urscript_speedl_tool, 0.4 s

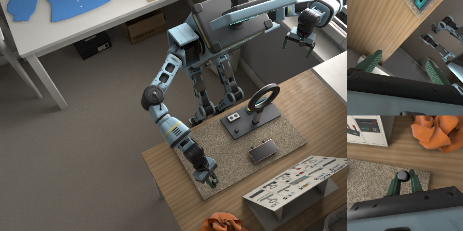R 112 1429 472, 44 82 -37, -64 0 -77, 23. L 551 1226 1084, 0 100 0, -85 0 52, 110. Base. Camera 2267, -5 86 51, 100 5 0

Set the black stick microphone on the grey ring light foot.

speedl(in_tool([-0.020, -0.207, -0.041, 0.35, -0.12, -0.60]), a=5) # right
rq_move(255) # right
speedl(in_tool([0.000, 0.000, 0.000, 0.00, 0.00, 0.00]), a=5) # left
rq_move(0) # left
set_base([0.000, 0.000, 0.000])
